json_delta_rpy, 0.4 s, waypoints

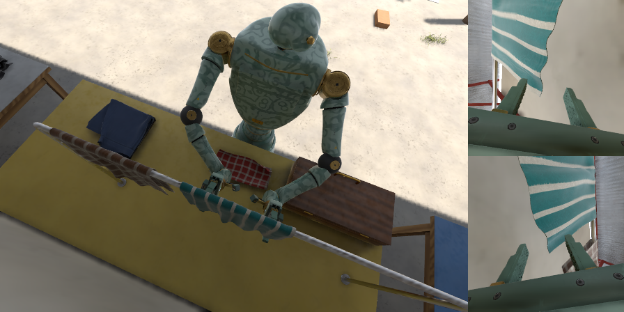R 650 -54 321, 71 0 70, -70 -1 71, 61. L 663 190 316, 71 -1 70, 71 0 -71, 61. Base. Camera 773 52 1073, -39 -9 -92, -37 93 6

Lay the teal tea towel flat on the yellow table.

{"right": {"position": {"x": 4.2, "y": -1.1, "z": 31.8}}, "left": {"position": {"x": 2.1, "y": 0.7, "z": 36.6}}}
